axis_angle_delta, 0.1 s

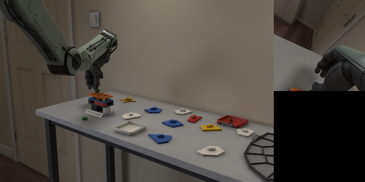R 672 355 105, 0 0 -100, 29 96 0, 25, tips 20 39 147, 31 84 150, 8 84 150, -14 48 79. Camera -401 -961 499, 70 67 -24, 69 -72 -1

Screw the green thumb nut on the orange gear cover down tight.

position: 0.6 -1.0 0.0; rotation: 0.61 -0.59 0.52 0.2; gripper: 2.8; thumb: -0.5 -0.4 0.1; index: 0.0 0.0 0.0; middle: 0.0 0.0 0.0; ring: 0.0 0.0 -0.1
